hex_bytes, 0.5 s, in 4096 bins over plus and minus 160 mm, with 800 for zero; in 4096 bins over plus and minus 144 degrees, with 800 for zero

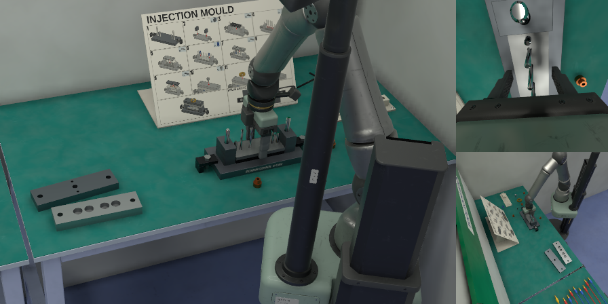R 148 1130 1511, 0 100 1, 38 1 -92, 70. Base. Camera 1173, 4 61 79, 100 -7 0

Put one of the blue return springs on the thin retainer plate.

82F8155EA8037FA8075DB800800800
